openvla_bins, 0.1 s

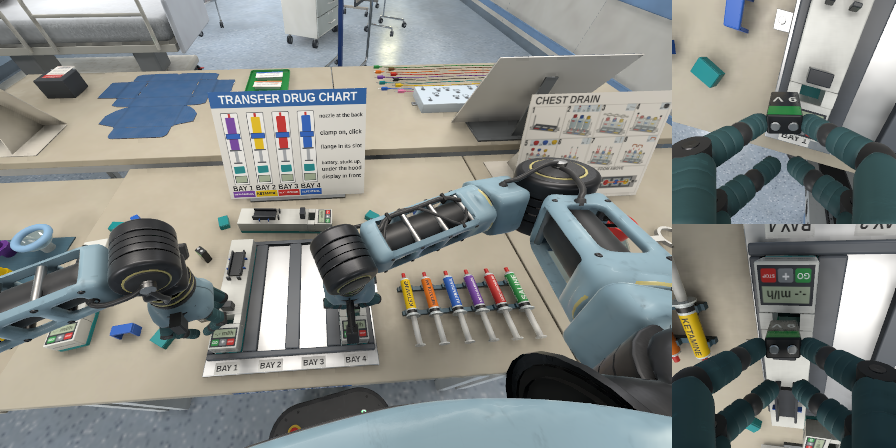R 31 140 519, 10 44 89, -99 11 6, 22, tips 19 -20 131, 19 19 131, -19 14 129, -19 -12 129. L -242 175 469, -11 62 77, 95 -16 27, 22, tips 19 19 131, 19 -19 131, -19 -10 128, -19 10 129. Base. Camera 612, 0 -61 -79

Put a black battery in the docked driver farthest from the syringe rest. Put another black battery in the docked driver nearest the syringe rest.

128 128 128 128 128 128 15 128 128 128 128 128 128 128 128 128 128 128 128 131 130 132 129 133 135 16 128 128 128 128 128 128 128 128 128 128 129 129 128 128 128
